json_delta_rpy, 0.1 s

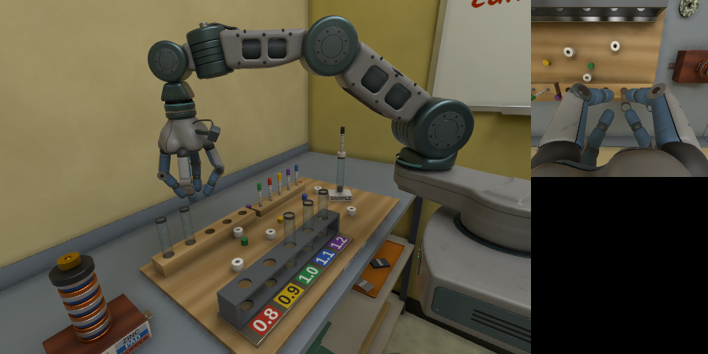R 603 253 191, -1 0 -100, 73 68 -1, 33, tips 0 -26 157, 27 0 157, 0 26 157, -27 0 157. Base. Camera 131 575 424, 59 -72 -36, -78 -62 -6

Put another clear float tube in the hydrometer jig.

{"arm": {"position": {"x": 8.6, "y": 3.1, "z": -2.3}}}
